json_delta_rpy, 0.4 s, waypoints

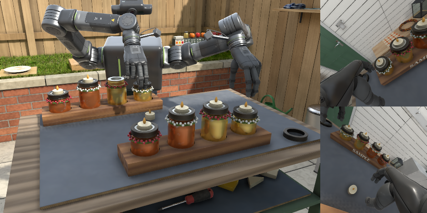R 508 56 1009, 1 0 -100, 97 25 1, 49, tips 15 15 124, 24 79 125, 6 79 125, -10 40 67, -22 39 60. L 593 396 1015, 1 0 -100, -93 -35 -1, 84, tips 15 3 124, 24 -96 126, 7 -97 125, -10 -40 66, -21 -39 59. Base. Camera 1468 107 1290, -93 2 -36, 2 100 0

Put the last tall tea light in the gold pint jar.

{"right": {"position": {"x": -2.2, "y": 33.8, "z": -67.4}, "rotation": {"roll": 0.4, "pitch": -0.4, "yaw": 6.1}, "thumb": {"thumb_x": 0.0, "thumb_y": 0.7, "thumb_z": 0.0}, "index": {"index_x": -0.3, "index_y": 0.0, "index_z": 0.0}, "middle": {"middle_x": 0.0, "middle_y": -0.1, "middle_z": 0.0}, "ring": {"ring_x": 0.0, "ring_y": 0.1, "ring_z": 0.1}, "little": {"little_x": 0.9, "little_y": -0.2, "little_z": -0.3}}, "left": {"position": {"x": 47.8, "y": 119.5, "z": -29.4}, "rotation": {"roll": 0.1, "pitch": -0.3, "yaw": 13.4}, "index": {"index_x": 0.0, "index_y": -0.2, "index_z": 0.0}, "middle": {"middle_x": -0.1, "middle_y": -0.6, "middle_z": 0.0}, "ring": {"ring_x": -0.1, "ring_y": 0.0, "ring_z": -0.1}, "little": {"little_x": -0.1, "little_y": -0.5, "little_z": -0.4}}, "base": {"forward": 0.1, "left": -0.2, "turn_left": 0.0}}
